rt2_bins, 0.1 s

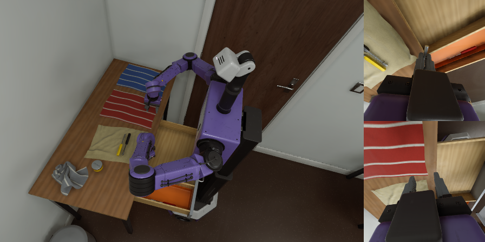R 422 -153 258, 0 -1 -100, -100 -8 0, 48. L 362 147 193, -4 0 -100, -77 63 3, 7. Base. Camera 215 655 1365, 1 -58 -82, -97 -21 14

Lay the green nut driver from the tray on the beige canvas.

0 128 128 128 128 128 128 124 136 120 128 128 127 140 242 128 128 128
